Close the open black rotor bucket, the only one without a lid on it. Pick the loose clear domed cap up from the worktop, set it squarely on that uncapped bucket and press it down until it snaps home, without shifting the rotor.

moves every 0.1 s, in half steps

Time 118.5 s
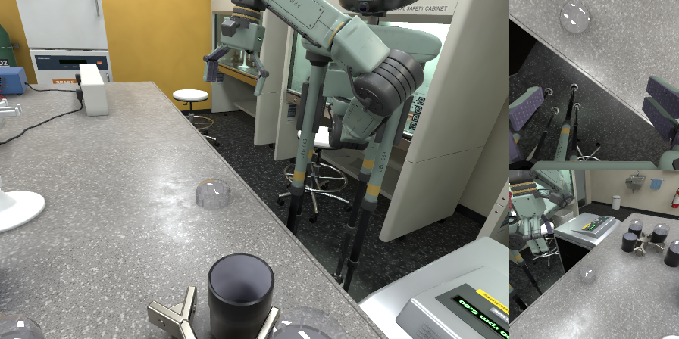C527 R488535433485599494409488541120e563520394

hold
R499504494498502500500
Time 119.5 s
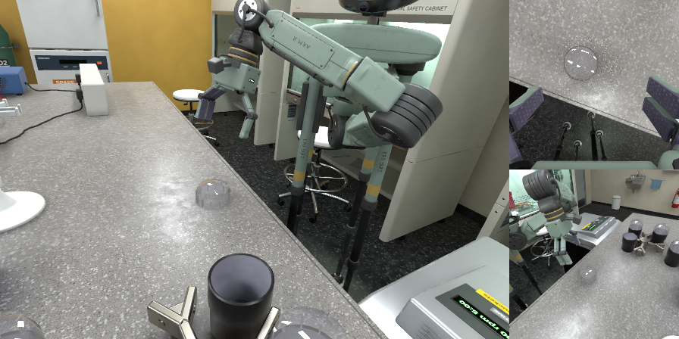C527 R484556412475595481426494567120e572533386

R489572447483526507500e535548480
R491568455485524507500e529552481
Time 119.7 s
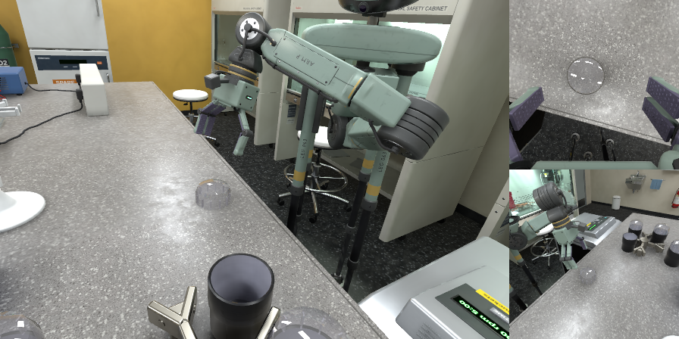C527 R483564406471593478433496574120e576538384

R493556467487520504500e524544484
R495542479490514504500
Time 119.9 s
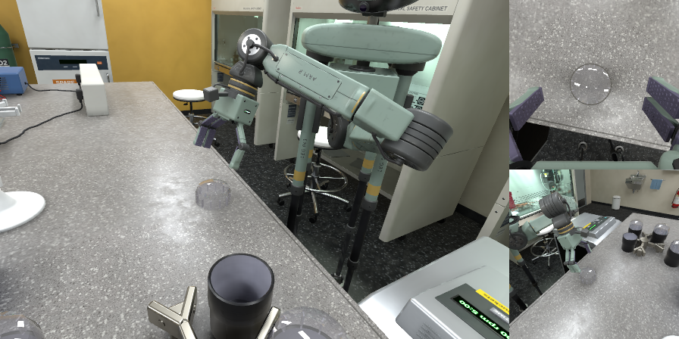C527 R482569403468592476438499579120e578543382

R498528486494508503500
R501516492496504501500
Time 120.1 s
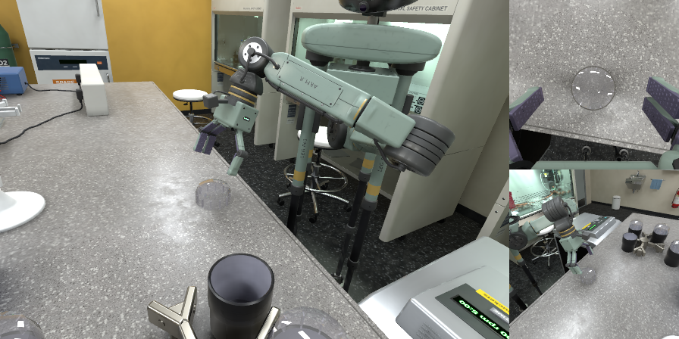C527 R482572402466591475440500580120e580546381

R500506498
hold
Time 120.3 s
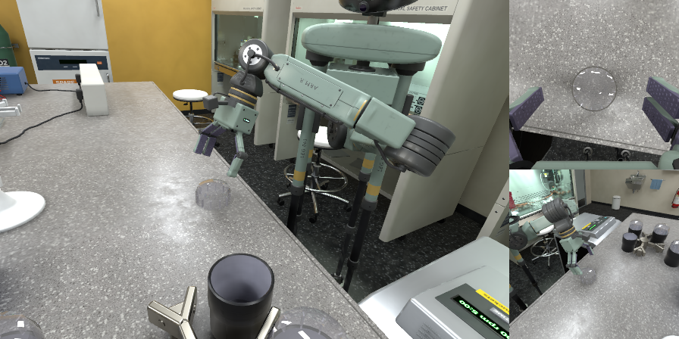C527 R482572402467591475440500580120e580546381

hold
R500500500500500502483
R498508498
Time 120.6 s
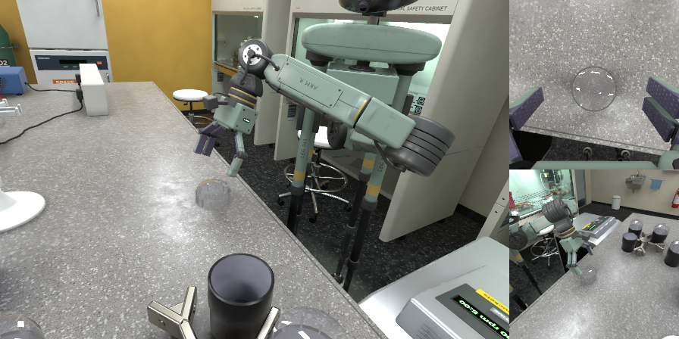C527 R482572402466591475440500580120e580546381

R495520497500500500500
R495538497
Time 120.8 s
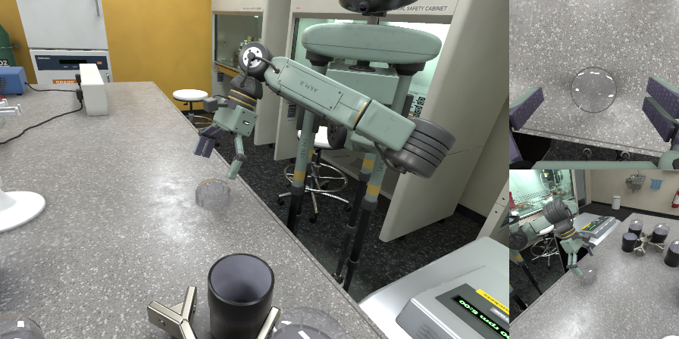C527 R481574401466591475440500580120e580547381

R497550496
R500552498
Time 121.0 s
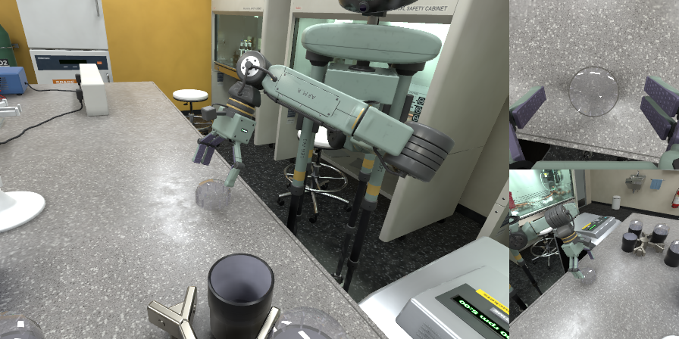C527 R481579401466591475440500580113e580549380

R500550498
R500540500
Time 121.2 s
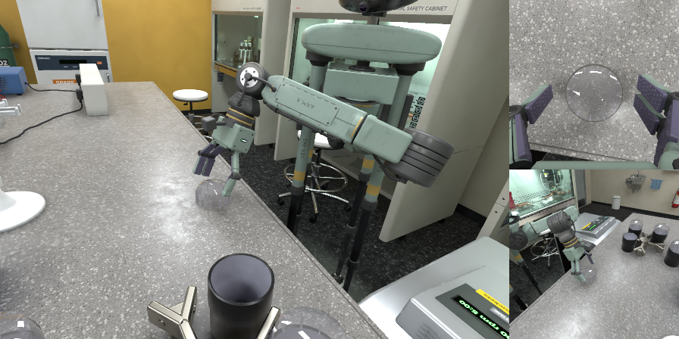C527 R481583401466591475440500580103e581552380

R500532500
R500522500
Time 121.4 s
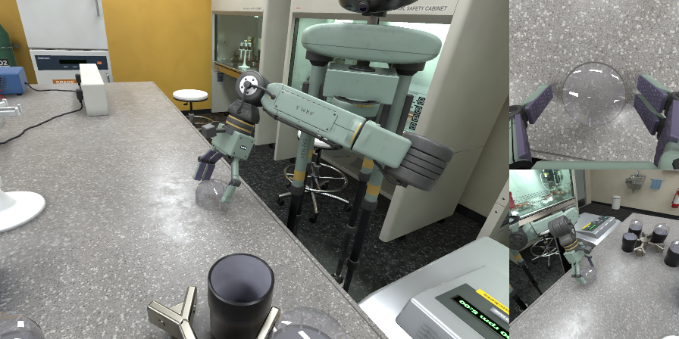C527 R481588401466591475440500580103e582553380

R500514500
hold
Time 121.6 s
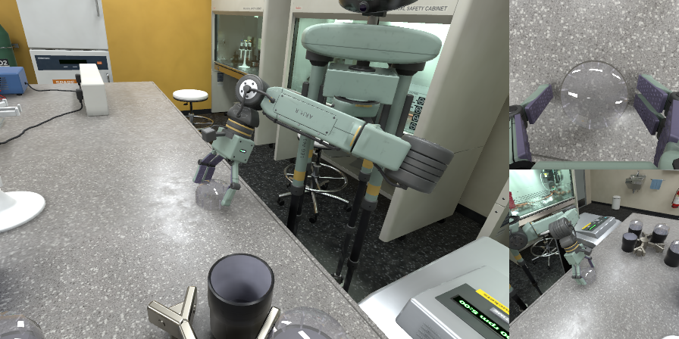C527 R481590401466591475440500580103e582554379

R500502500
R500500500500500500474
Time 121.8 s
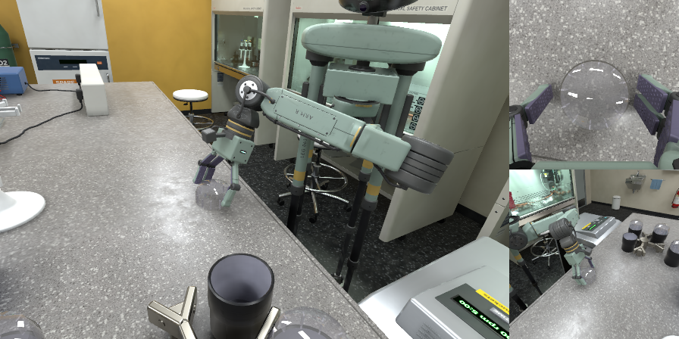C527 R481590401466591475440500580103e582554379

hold
hold
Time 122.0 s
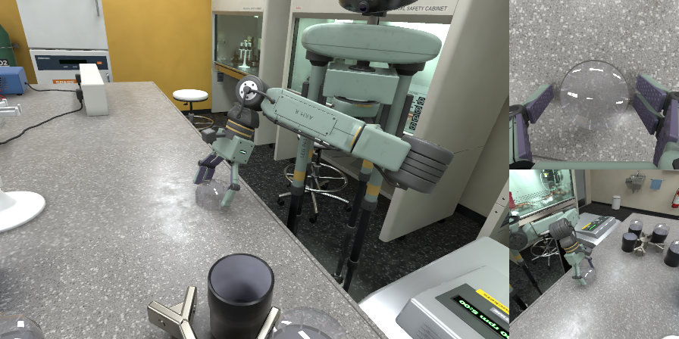C527 R481590401466591475440500580099e582554379

hold
hold
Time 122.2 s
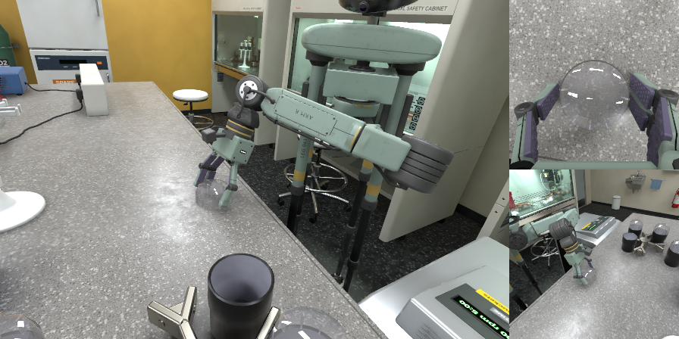C527 R481590401466591475440500580087e582554379

hold
hold
hold
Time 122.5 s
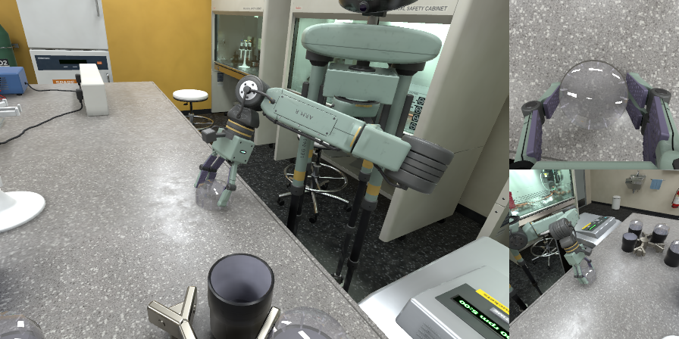C527 R481590401466591475440500580078e582554379

R500486498500498500500
R501468494500496500500
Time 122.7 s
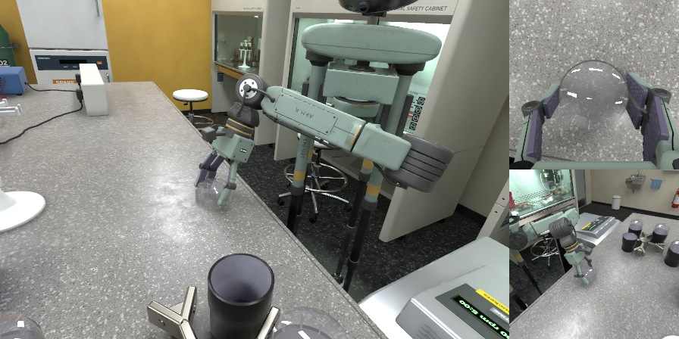C527 R481588400466591474439500580078e582554379

R505440481500492500500
R510424464500488500500e503468508
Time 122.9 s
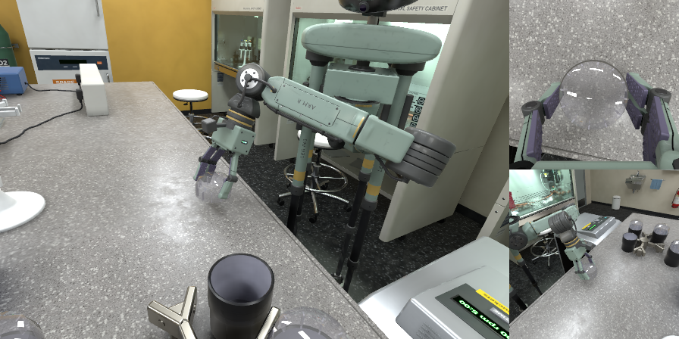C527 R481581398467591473437500578078e582551380

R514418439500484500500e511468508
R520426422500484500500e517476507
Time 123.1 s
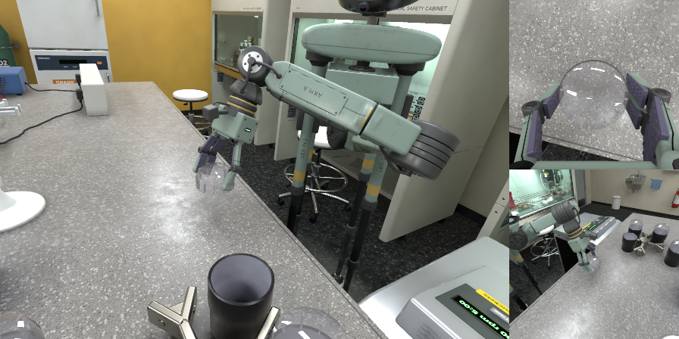C527 R483573391469591472433500574078e583548381

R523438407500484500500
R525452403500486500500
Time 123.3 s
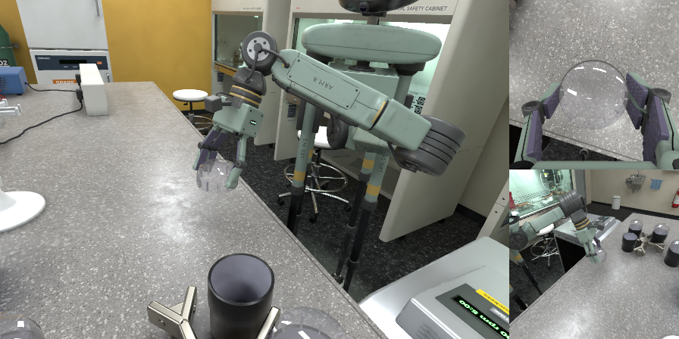C527 R486567381470591470429500570077e585546382

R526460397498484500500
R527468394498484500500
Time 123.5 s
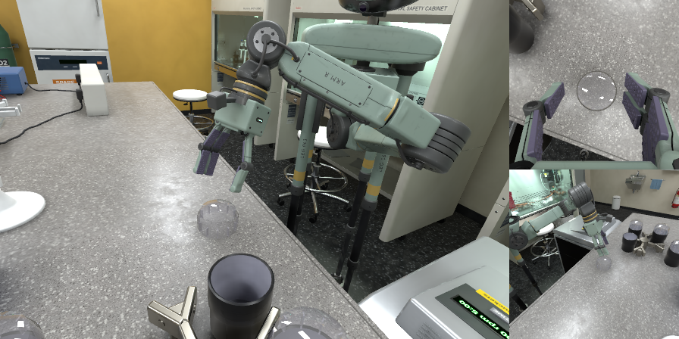C527 R488564373472591469426500567077e587544382

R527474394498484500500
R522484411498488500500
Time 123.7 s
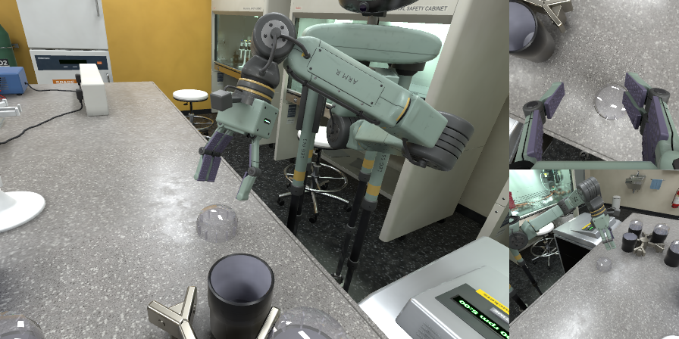C527 R491560359474591467421500562077e589543383

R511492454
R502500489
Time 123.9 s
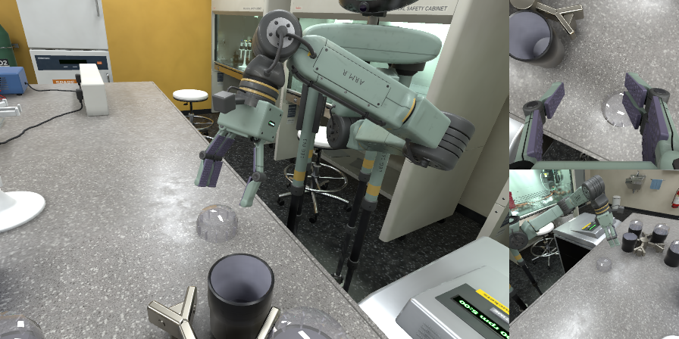C527 R492560356474591467421500561077e589543383

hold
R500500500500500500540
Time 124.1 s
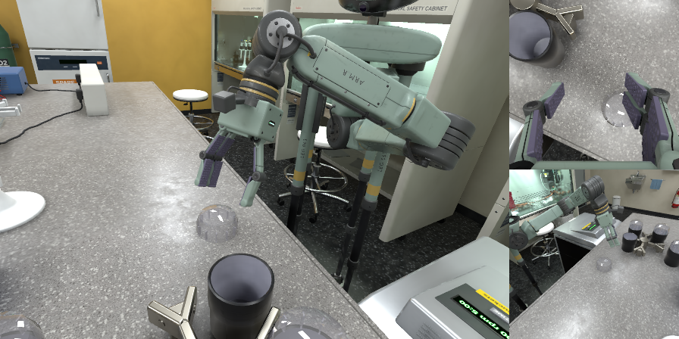C527 R492560356474591466421500561077e590543383

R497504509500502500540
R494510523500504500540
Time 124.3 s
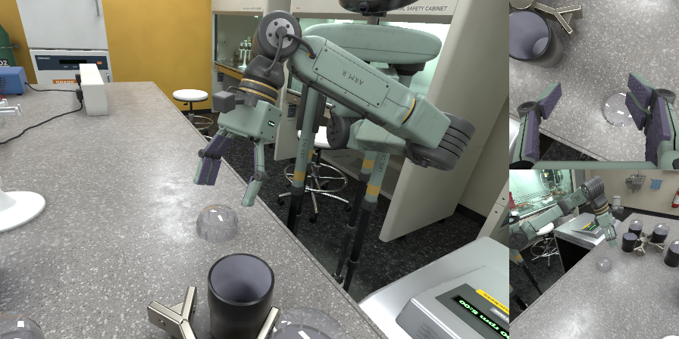C527 R492561357474591467421500562088e589543383

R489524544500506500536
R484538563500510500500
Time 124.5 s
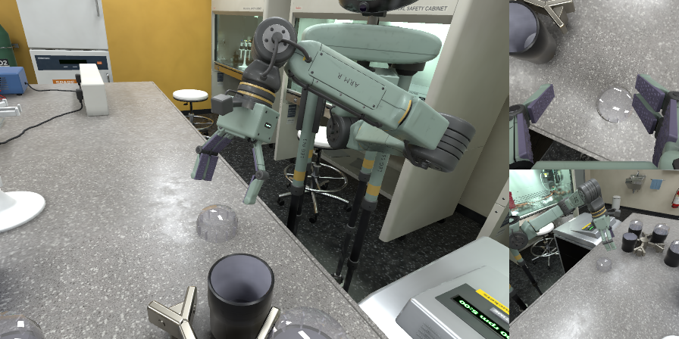C527 R490563362473591467423500564104e590544383

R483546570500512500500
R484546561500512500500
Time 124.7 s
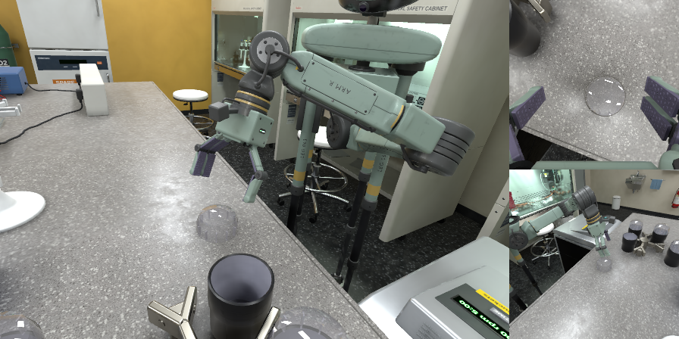C527 R489567368472590468425500566117e590546382

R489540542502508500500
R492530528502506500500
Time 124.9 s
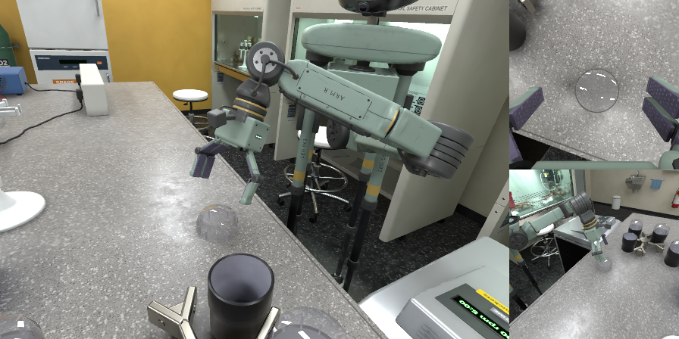C527 R488571373471590469427500569120e590548382

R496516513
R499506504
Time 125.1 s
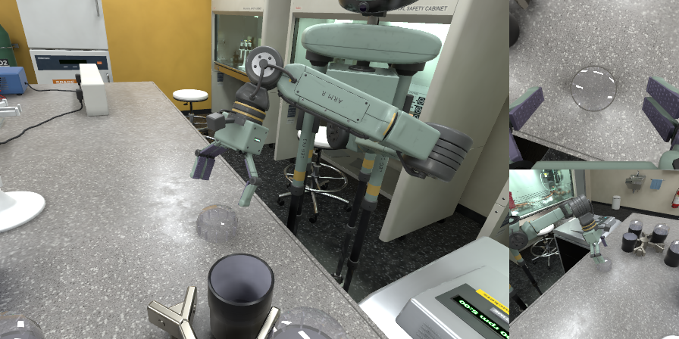C527 R487574375471591469428500570120e590548381

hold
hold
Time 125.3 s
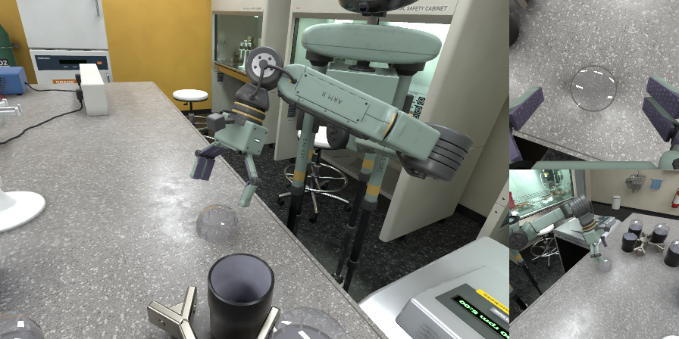C527 R487574375471591470428500570120e590549381

R497512496500500500483
R495528493
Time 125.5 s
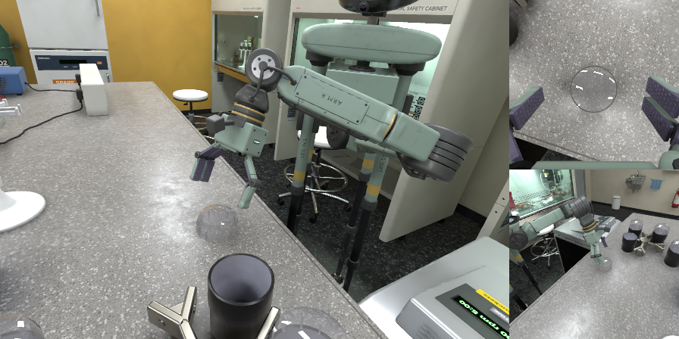C527 R487575374471591470428500570117e590549381

R495548493
R497560496
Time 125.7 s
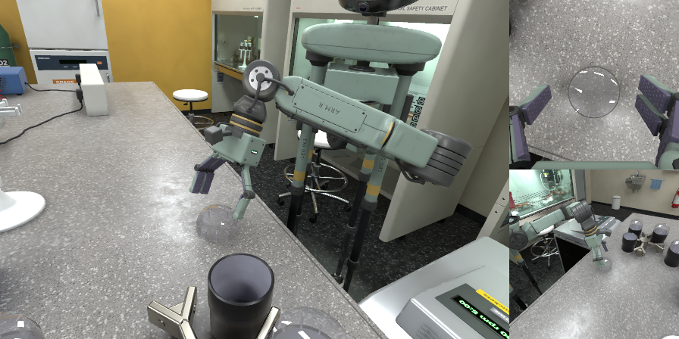C527 R486581373471591470428500570103e590551381

R498556498e507534495
R500546500e503532495
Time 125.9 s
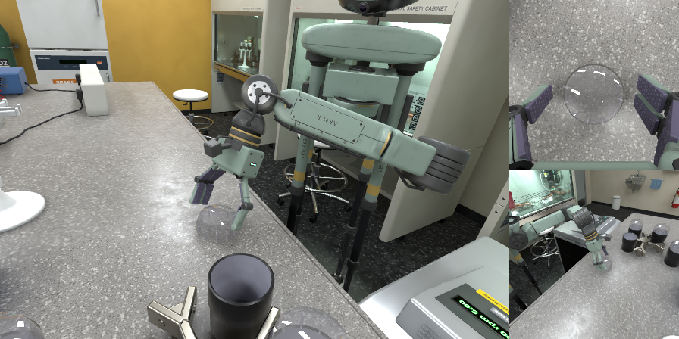C527 R486586373471591470428500570103e590555380

R500532500
R500520500
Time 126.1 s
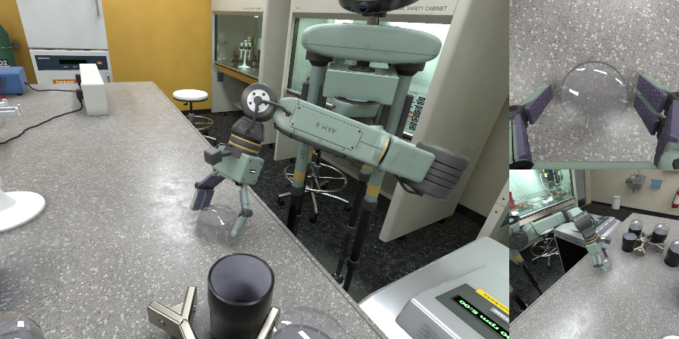C527 R486589373471591470428500570103e591557380

R500510500
hold
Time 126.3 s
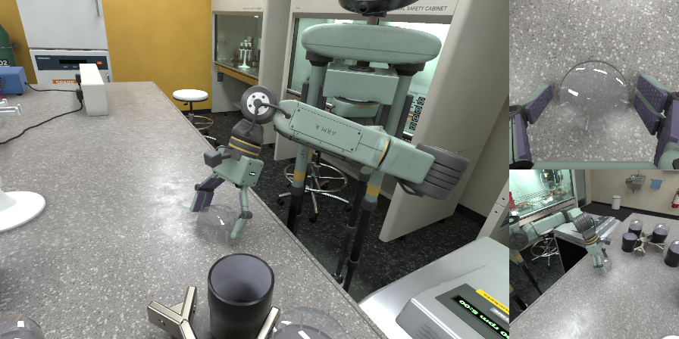C527 R486590373471591470428500570103e591558380

hold
R500498500500500500474
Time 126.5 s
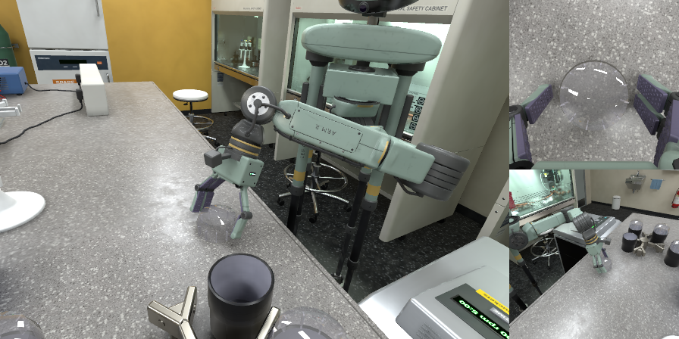C527 R486590373471591470428500570103e591558380

hold
R500500500
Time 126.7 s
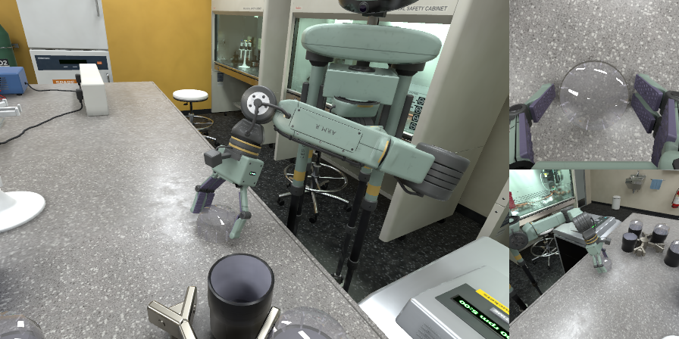C527 R486590373471591470428500570094e591558380

hold
hold
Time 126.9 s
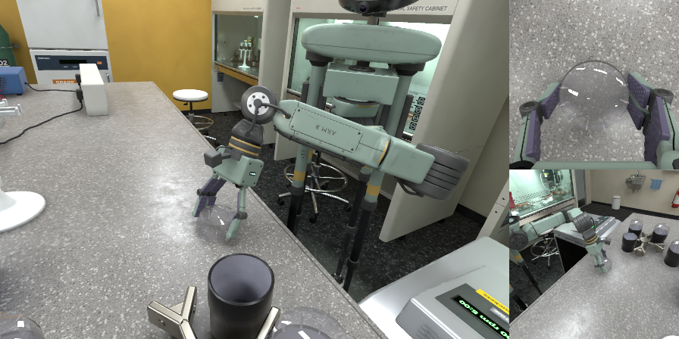C527 R486590373471591470428500570079e591558380

hold
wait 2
R500484500500498500500
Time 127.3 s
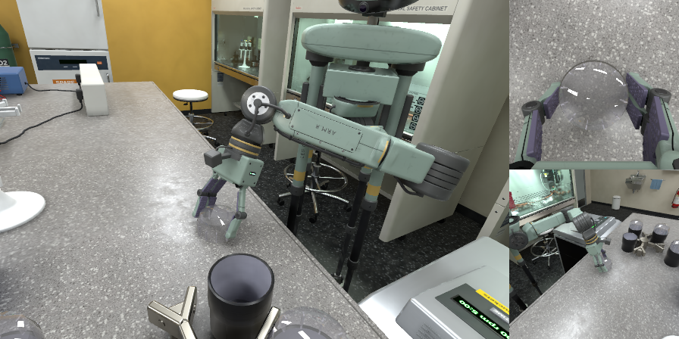C527 R486590373471591470428500570078e591558380

R501466496500496500500
R502436488500492500500
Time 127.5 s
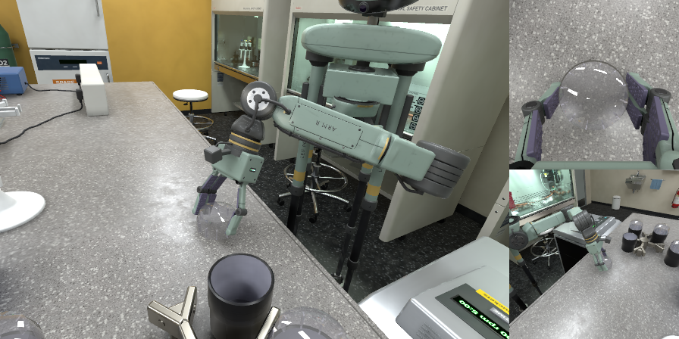C527 R486587373471591469427500569078e590556380

R506416477500490500500
R512408460500488500500
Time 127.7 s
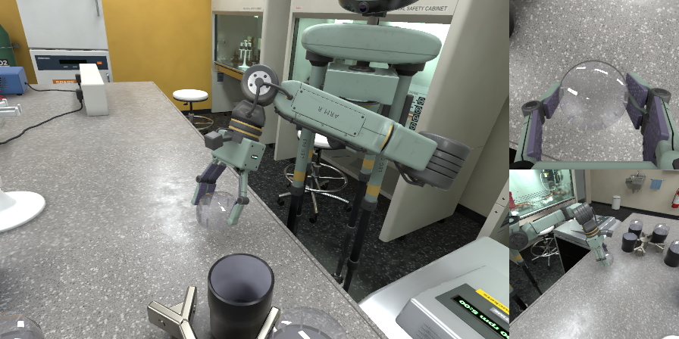C527 R487581372472591468425500567078e589551381

R519412440500488500500
R523426419500486500500
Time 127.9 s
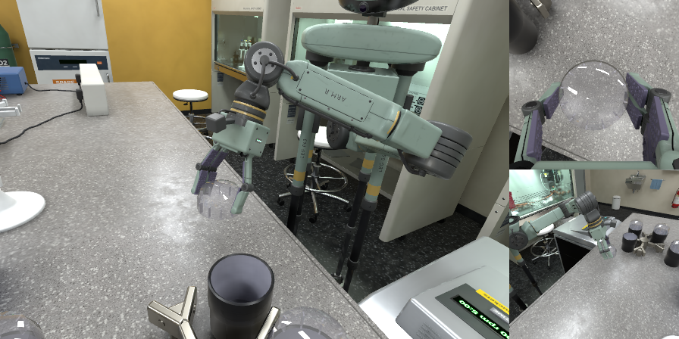C527 R488569365473591467422500563078e589546382

R525440407500486500500
R528460398500486500500
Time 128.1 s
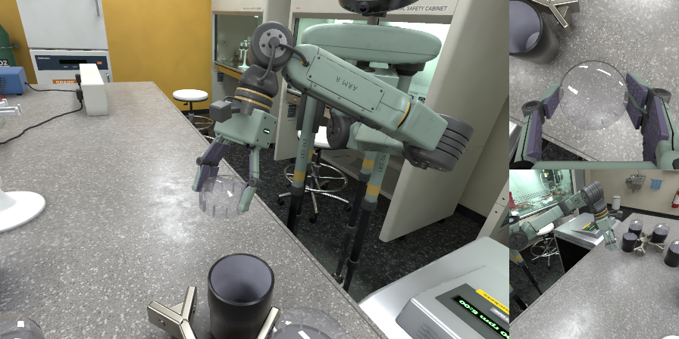C527 R491563356475591466419500559078e589543383

R529474394498488500500
R531488394498488500500e496502499
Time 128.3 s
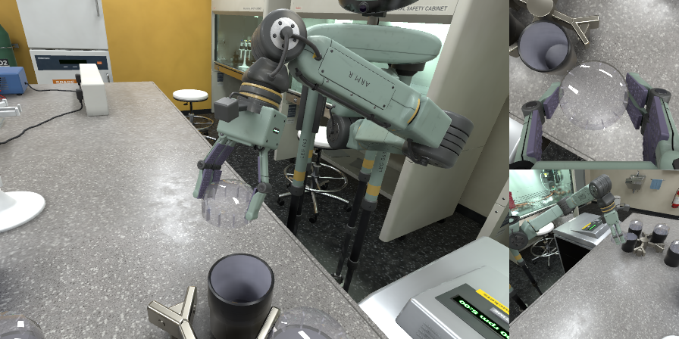C527 R493560347476591466417499556078e589542383

R529496394498486500500e487506496
R525506407498488500500
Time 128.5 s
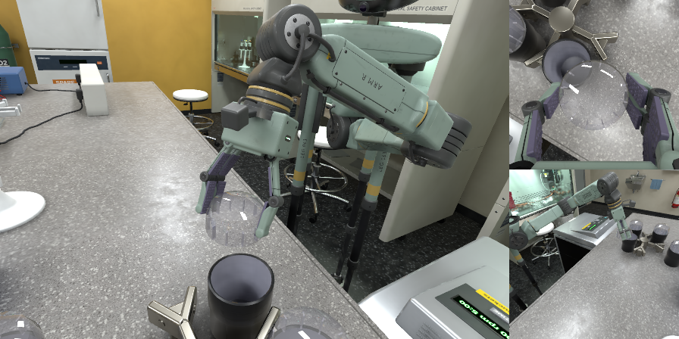C527 R497559334478591465414499551078e587543383

R521510420498490498500
R515510443498494498500
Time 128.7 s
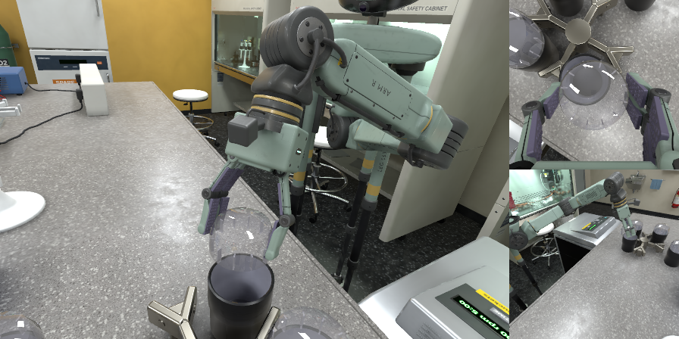C527 R500560325480591464412499548078e586543382

R508506464498496500500
R504504485
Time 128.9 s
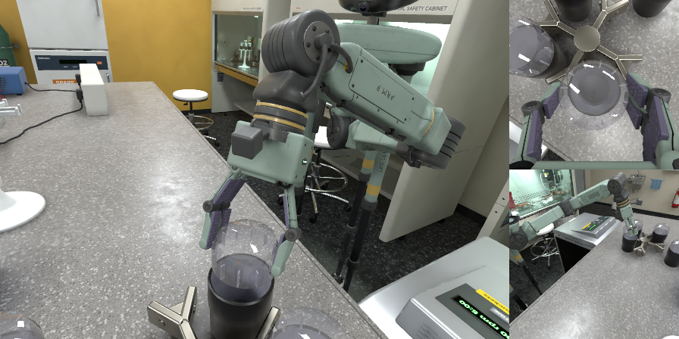C527 R501561321480591463412500547078e585543382

R501502496
hold
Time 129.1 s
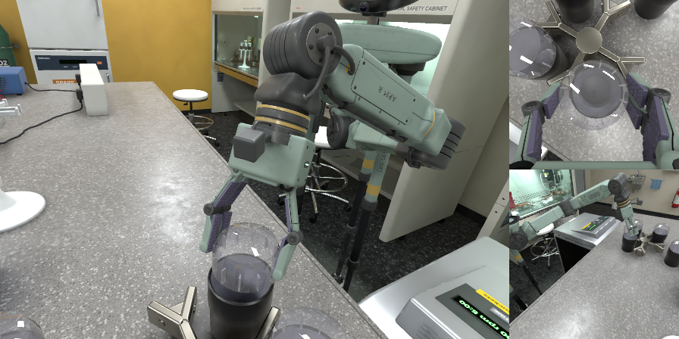C527 R501561320480591463411500546078e585543382

hold
R498504500
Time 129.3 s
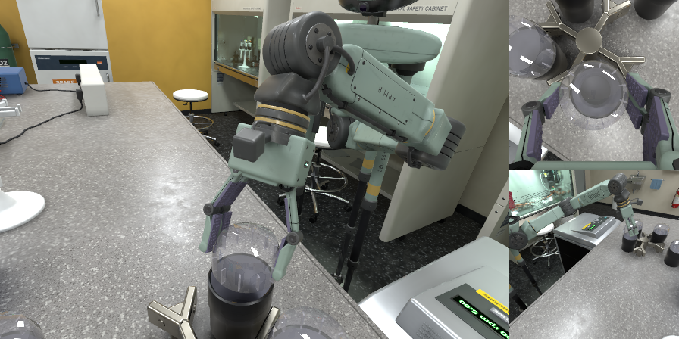C527 R501561320480591463411500546078e585543382

R494508501
R494514501
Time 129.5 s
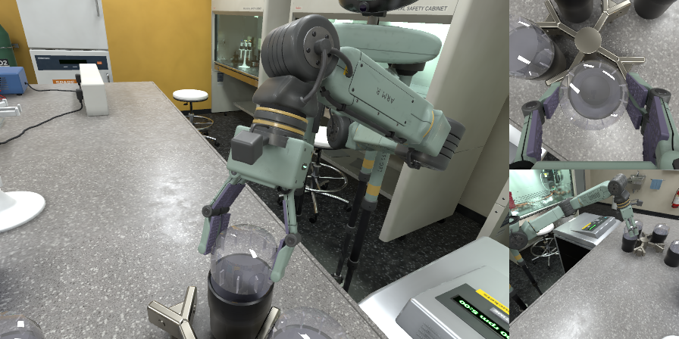C527 R500562320480591463411500546078e585544382

R494518501500500500490
R498518500500500500490
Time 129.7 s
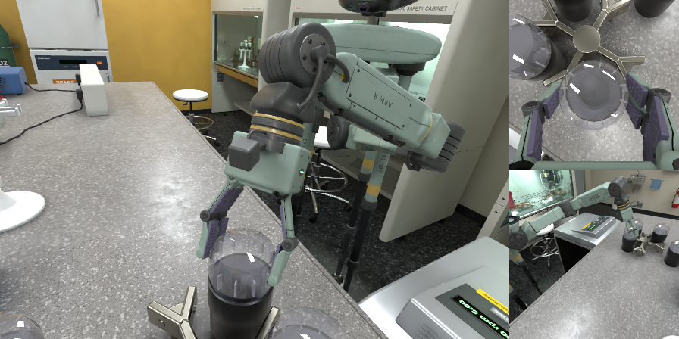C527 R500564321480591463411500546078e585545382

R498514500500500500490
R500510500
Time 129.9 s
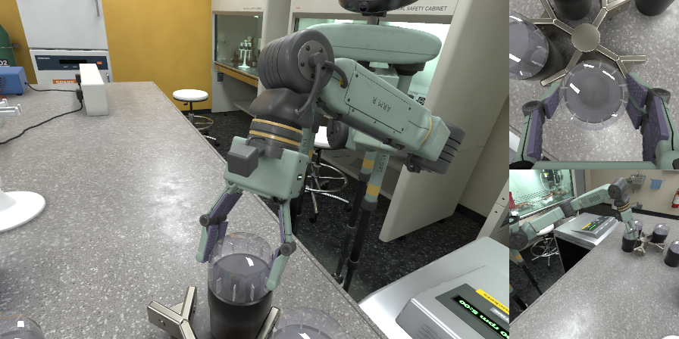C527 R500565321480591463411500546078e585545382

R500510500
R500512500
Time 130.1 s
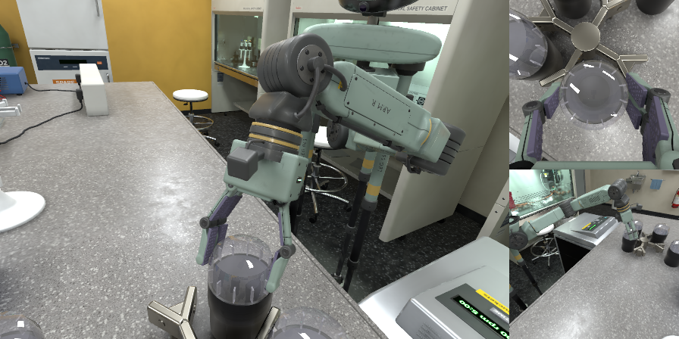C527 R500566321480591463411500546077e586546381

R500516498
R499524496502500500500
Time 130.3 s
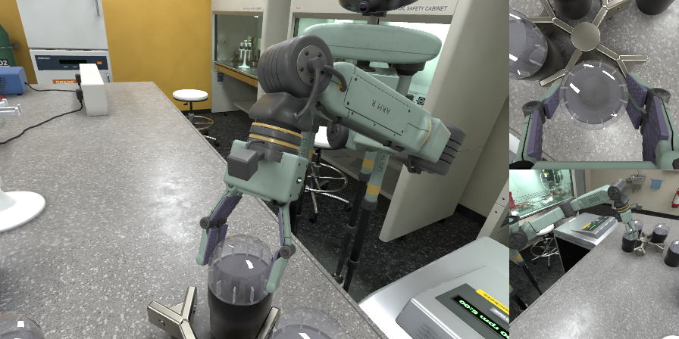C527 R500566321480590462411500546077e586546381

R497534494504500497500
R497544492
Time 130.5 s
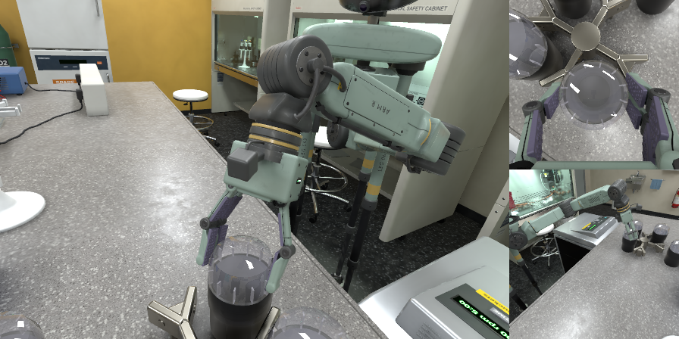C527 R500566321481591463411500546077e585546381

R496552490506500497500
R496554490
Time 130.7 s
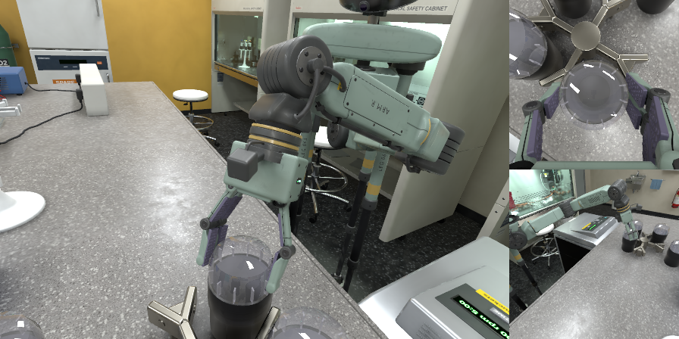C527 R500566321481591463411500546077e585546381

hold
hold
R497538494502500500500
